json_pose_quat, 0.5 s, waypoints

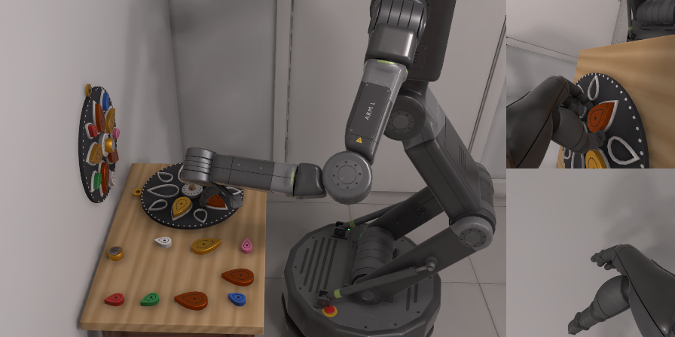R 548 -41 1312, 62 76 -19, 78 -61 11, 96, tips 15 -12 123, 21 106 124, 4 106 125, -13 107 122, -28 104 102. L 383 355 786, 39 -15 -91, 37 93 0, 25, tips 16 -18 124, 15 -72 125, 6 -45 63, -10 -43 56, -22 -42 50. Base. Camera 0 1349 1685, 21 -76 -61, -96 -27 0
{"right": {"position": [0.548, -0.041, 1.312], "rotation": [0.238, -0.679, -0.369, -0.588], "gripper": 0.096, "thumb": [0.015, -0.012, 0.123], "index": [0.021, 0.106, 0.124], "middle": [0.004, 0.106, 0.125], "ring": [-0.013, 0.107, 0.122], "little": [-0.028, 0.104, 0.102]}, "left": {"position": [0.383, 0.355, 0.786], "rotation": [0.208, 0.184, 0.960, -0.039], "gripper": 0.025, "thumb": [0.016, -0.018, 0.124], "index": [0.015, -0.072, 0.125], "middle": [0.006, -0.045, 0.063], "ring": [-0.010, -0.043, 0.056], "little": [-0.022, -0.042, 0.050]}, "base": [0.000, 0.000, 0.000]}

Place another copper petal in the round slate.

{"right": {"position": [0.549, -0.041, 1.312]}, "left": {"position": [0.361, 0.388, 0.830], "rotation": [0.211, 0.143, 0.967, -0.031], "gripper": 0.038, "thumb": [0.016, -0.012, 0.124], "index": [0.015, -0.082, 0.125], "middle": [0.006, -0.044, 0.072], "ring": [-0.010, -0.041, 0.064], "little": [-0.021, -0.039, 0.057]}}
